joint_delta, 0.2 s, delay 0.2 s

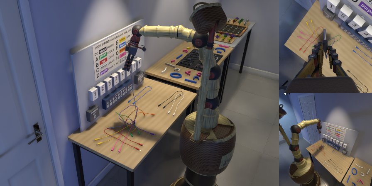R joints -26 4 12 80 9 70 -31, 555 306 523, 16 24 -96, 83 -56 0, 12. Torso joints 236. Base. Camera -832 1452 1453, 62 -57 -54, -67 -74 1

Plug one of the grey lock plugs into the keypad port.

R514523434390529600506488
